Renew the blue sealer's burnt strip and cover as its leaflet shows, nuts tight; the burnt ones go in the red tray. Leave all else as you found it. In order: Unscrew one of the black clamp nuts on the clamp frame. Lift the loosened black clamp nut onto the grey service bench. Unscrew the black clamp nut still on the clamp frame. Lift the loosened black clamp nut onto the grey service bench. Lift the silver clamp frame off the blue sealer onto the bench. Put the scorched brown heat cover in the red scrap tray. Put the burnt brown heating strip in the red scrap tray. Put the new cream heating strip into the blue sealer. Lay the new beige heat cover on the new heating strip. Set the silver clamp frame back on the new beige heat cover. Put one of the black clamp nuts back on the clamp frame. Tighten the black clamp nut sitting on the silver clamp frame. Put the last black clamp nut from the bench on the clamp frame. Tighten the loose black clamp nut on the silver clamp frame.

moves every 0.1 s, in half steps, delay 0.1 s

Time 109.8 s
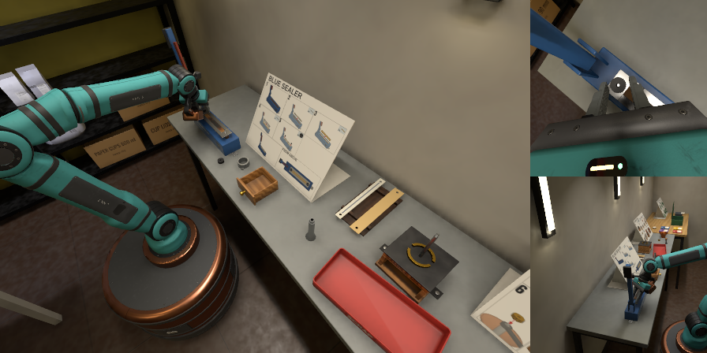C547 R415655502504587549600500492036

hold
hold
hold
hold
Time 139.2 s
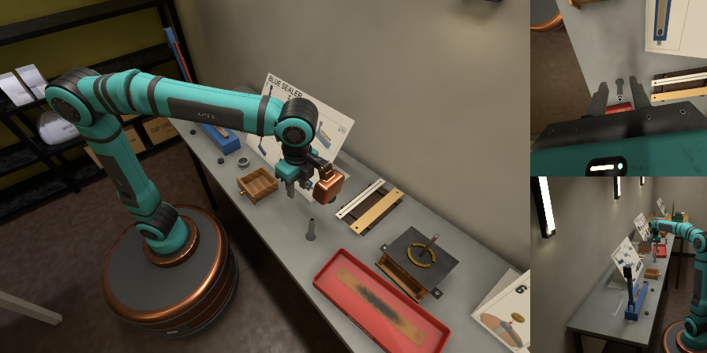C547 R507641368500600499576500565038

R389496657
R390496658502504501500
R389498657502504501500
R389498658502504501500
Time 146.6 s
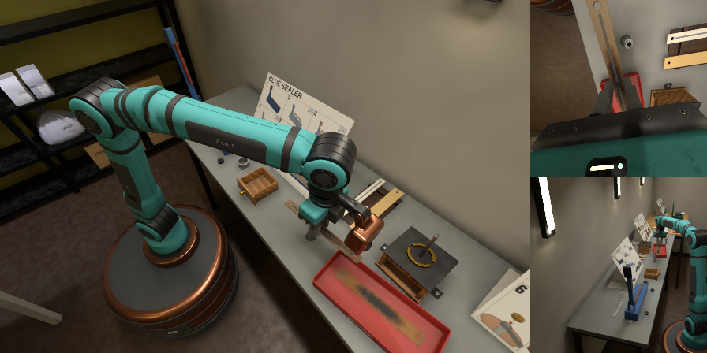C547 R521641334500600501575500566021

R600506334499496499500
R595518344
R588532353499496499500
R569546384
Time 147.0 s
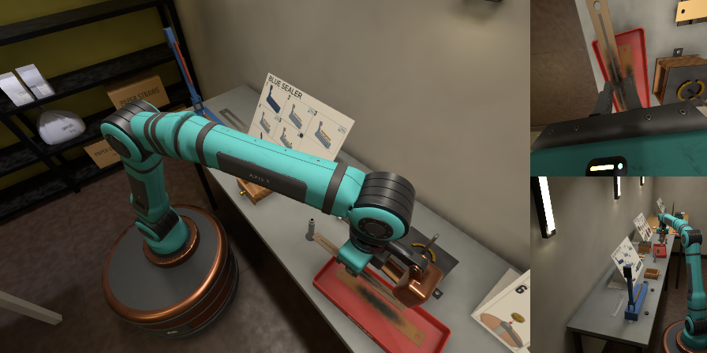C547 R538642306500600500573500568021

R548554419
R526544455
hold
hold
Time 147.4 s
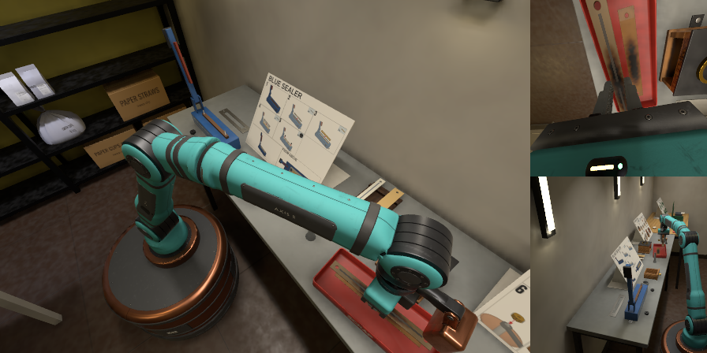C547 R546650294500600500573500569021

hold
hold
R497526500
R497558500
R497600500
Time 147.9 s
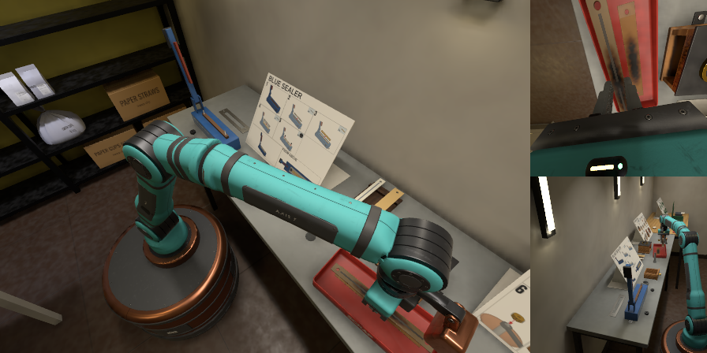C547 R546651293500600500573500569021

R499626499
R497622500
R497600500
R497560500
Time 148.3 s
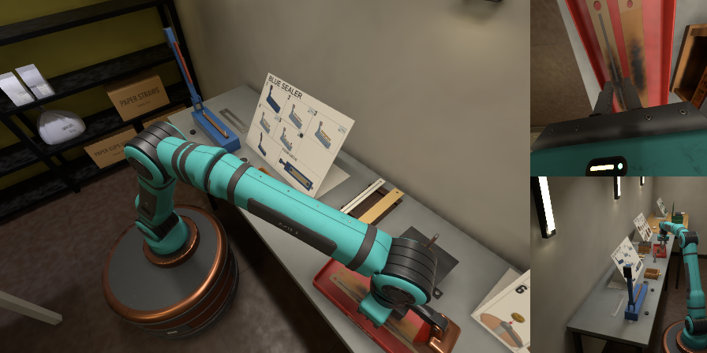C547 R546668293500600500573500569021

R497530500
hold
R497500500
hold
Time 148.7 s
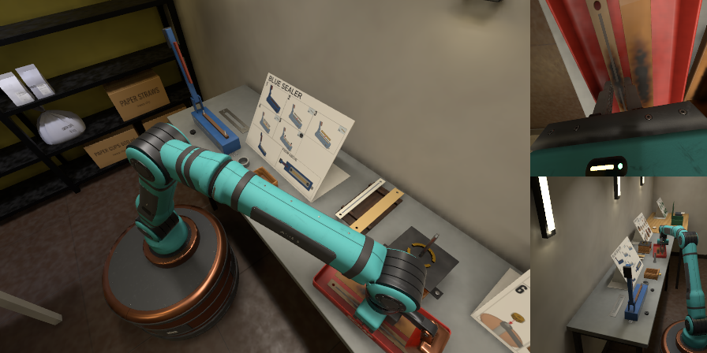C547 R546676293500600500573500569021

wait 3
R497496500
hold
hold
R497496500500500500510
R497496500500500500508
hold
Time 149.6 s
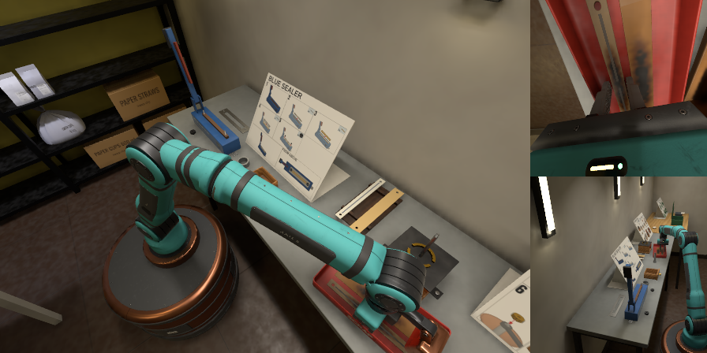C547 R546676293500600500573500569031

R497498500
R497486500
R497464500
R493442519500510500500
R492428553500528500500
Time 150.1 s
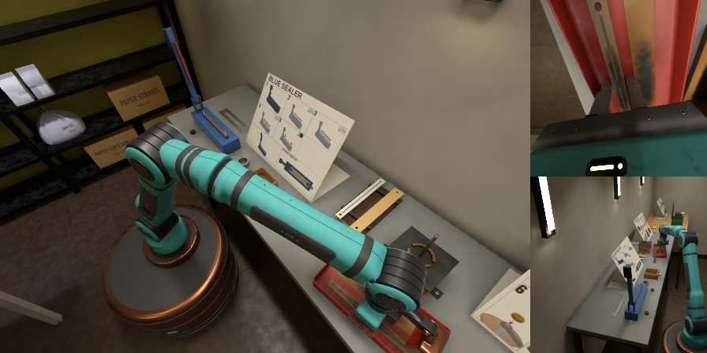C547 R546675293500600500573500569029

R486432594500548500500
R484444632500568500500
R482456652500580500500
R484466665501586498500
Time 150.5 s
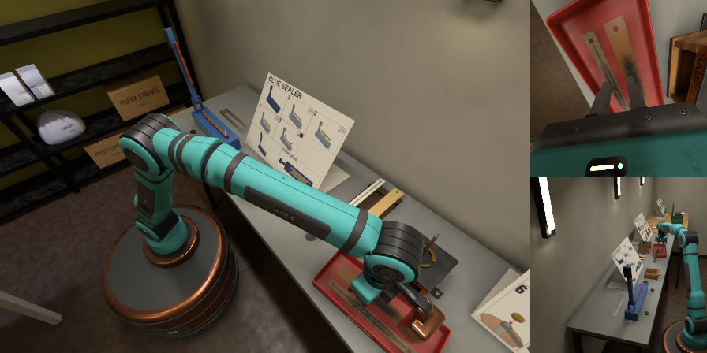C547 R545665304500600500585500553029

R495470666501590498500
R508470668502590501500
R524470665502592500500
R538470662502592500500
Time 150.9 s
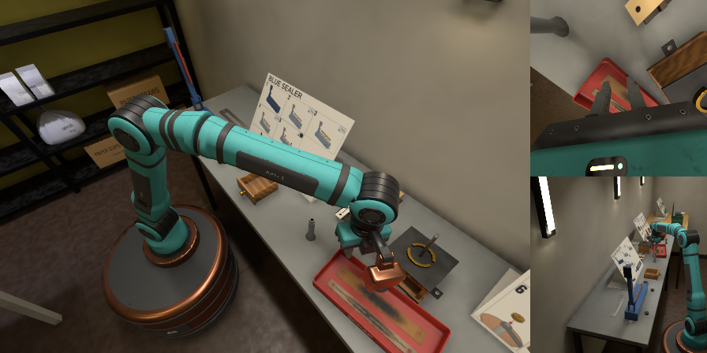C547 R544660329500600499600500509029

R551470659502592500500
R561470657502590500500
R570472651502588499500
R574472640502584499500
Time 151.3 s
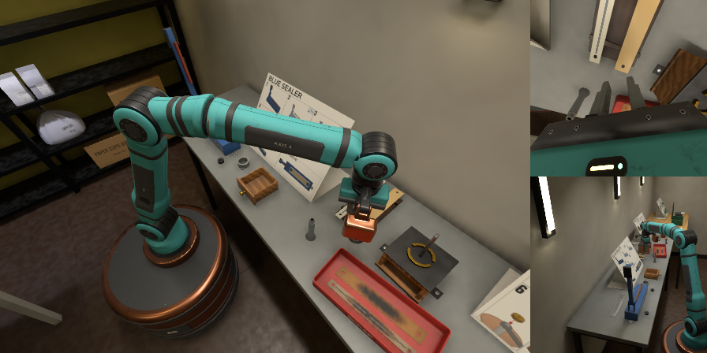C547 R550656354500600500592500461029

R567474623502574499500
R556480598502560499500
R539486567501542499500
R521490539
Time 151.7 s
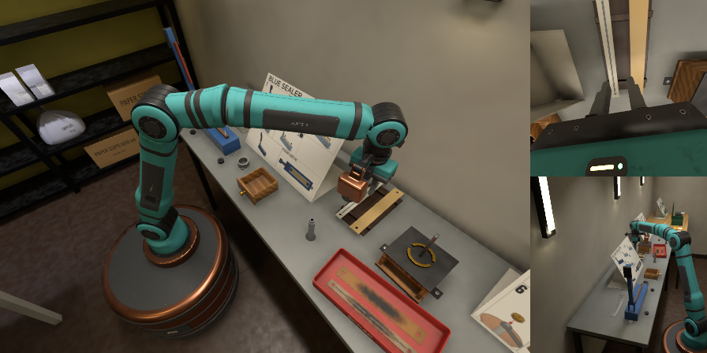C547 R561653374500600499569499427029

R509494518502510501500
hold
hold
hold
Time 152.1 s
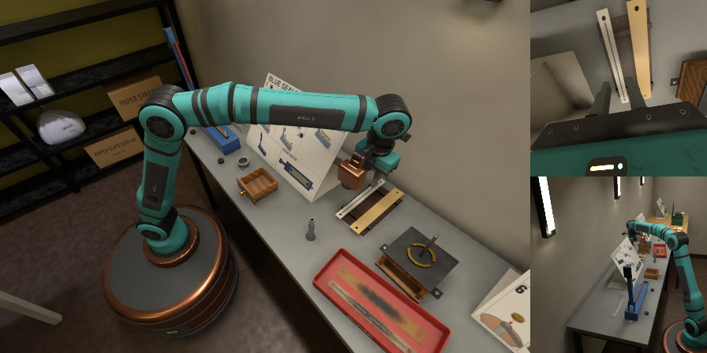C547 R564652379500600500561500421029

hold
R496520499501500498509
R493546502
R492582504
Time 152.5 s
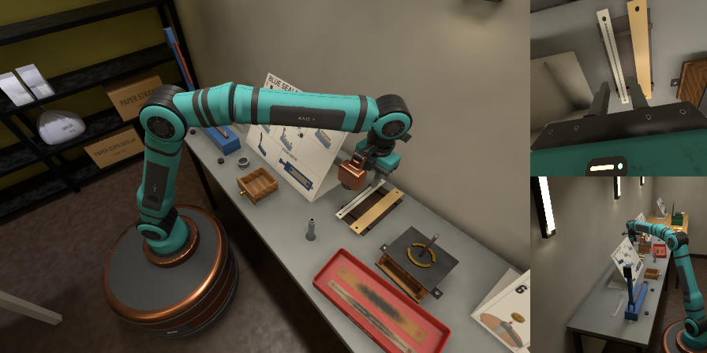C547 R564652379500600500561500421033

R492602504
R493600502
R494582501
R494552501
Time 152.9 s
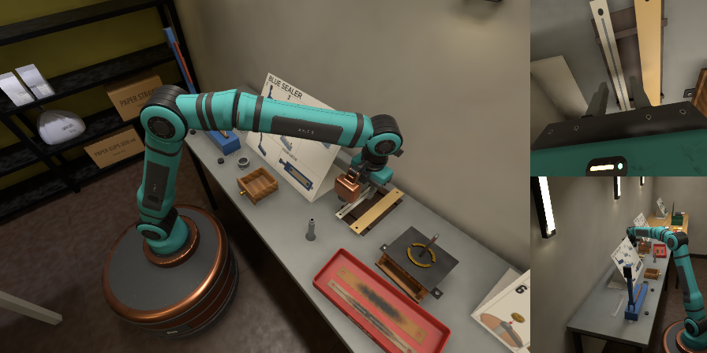C547 R564668380500600501561500421038

hold
R497508500
hold
hold
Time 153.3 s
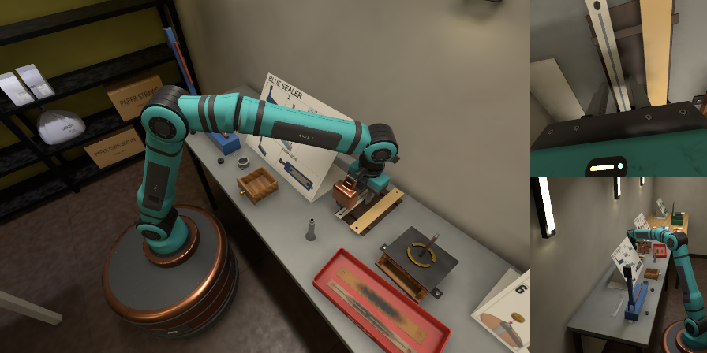C547 R563673380500600500561500421038

hold
R498496499500500500462
hold
hold
hold
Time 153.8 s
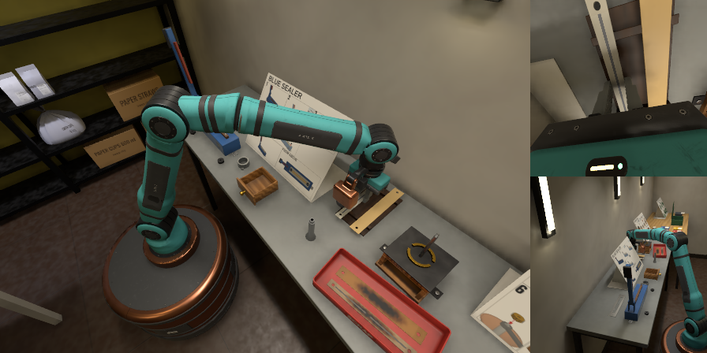C547 R563673380500600500561500421022

R497492500
R497472500
R497448500
R497428500
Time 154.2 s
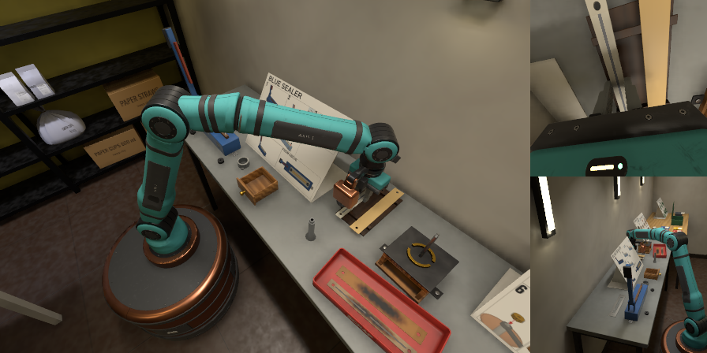C547 R563673380500600500561500421021

R497422500
R497440500
hold
hold
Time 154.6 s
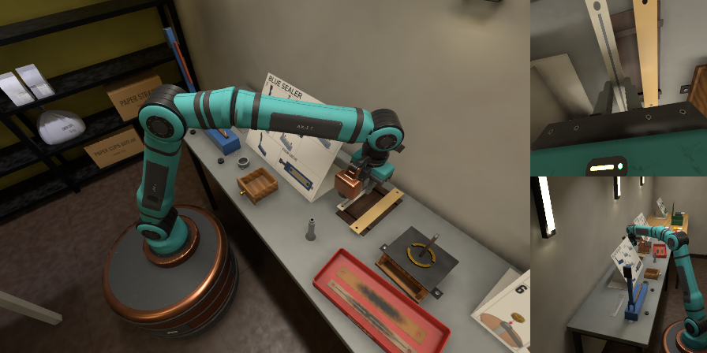C547 R563662380500600500561500421021

hold
hold
R488480493507496490500
R478460486517490478500
R460428474532482462500
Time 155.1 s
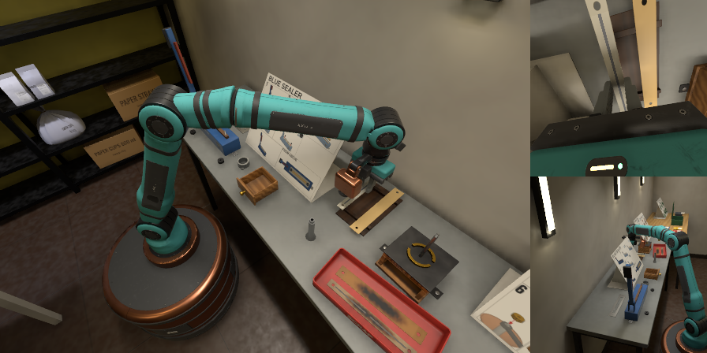C547 R563661380500600501561500421021

R444402468547476448500
R424384466560468438500
R409374472566462435500
R390380496566456441500
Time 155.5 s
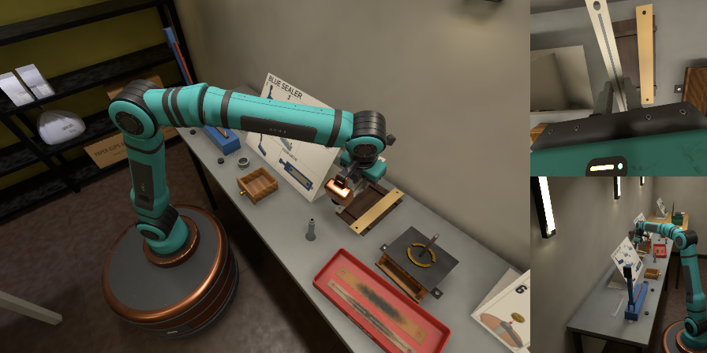C547 R556649376521595523570501428021

R373394524560450453500
R363430566540448470500
R357464599520446486500
R358496624497448499500
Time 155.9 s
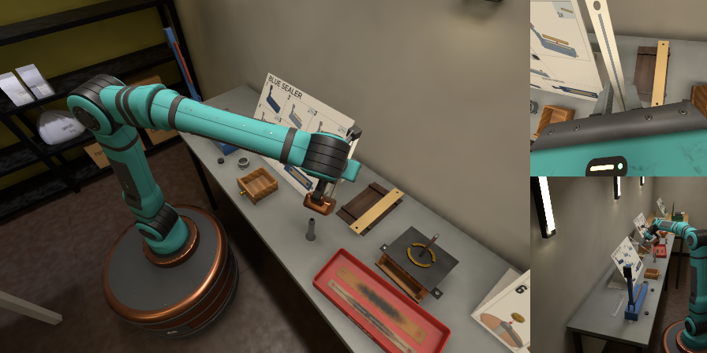C547 R542634376535576554583501445021

R358516635483450507500
R360524638476452510500
R361526638472454510500
R359526636469456509500
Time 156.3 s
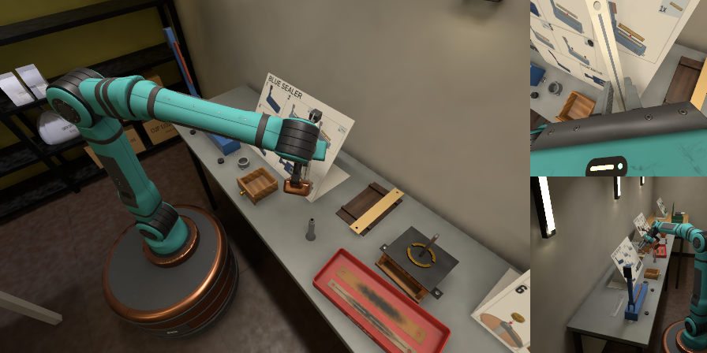C547 R521633394522575562595499469021

R357524636468458505500
R355524635468458503500
R355522634468458502500
R354520631468458500500
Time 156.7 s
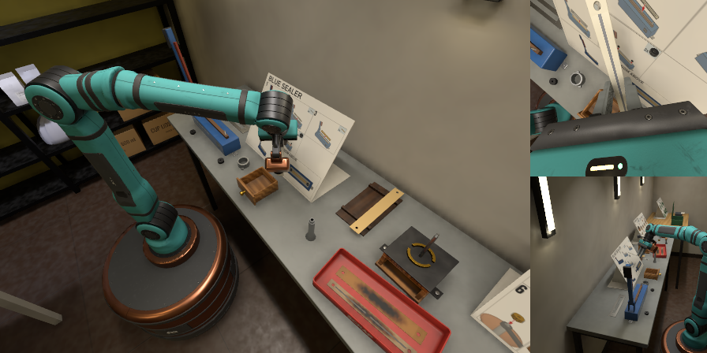C547 R500637415505585552600499491021

R355518631468458498500
R358518627468460496500
R361518622470462495500
R368516617473464494500
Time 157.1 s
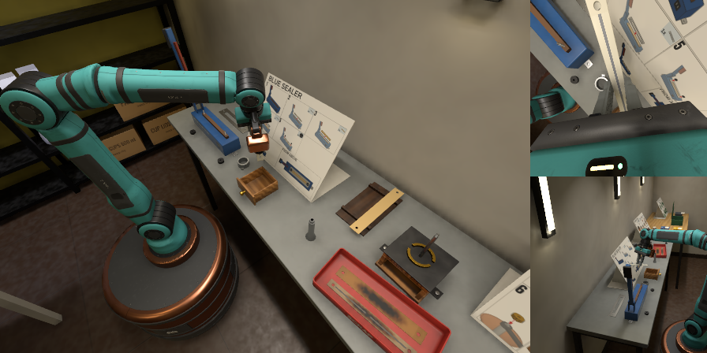C547 R475641438495594535599500516021

R375516611475466493500
R381514608475466492500
R384516604475468492500
R387514602477468492500
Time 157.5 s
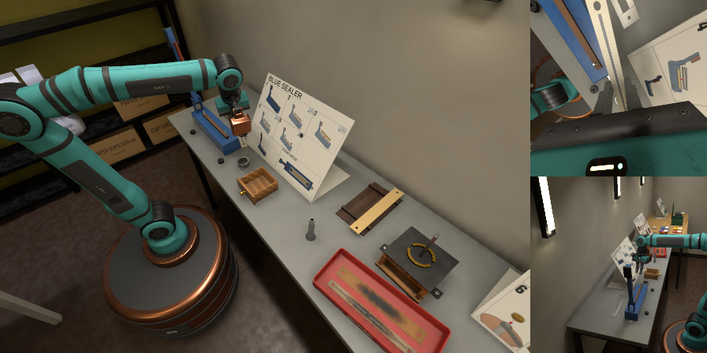C547 R456644456494598520594499534021

R388514601478468491500
R390514602481468489500
R400518591483472489500
R425528568486480492500
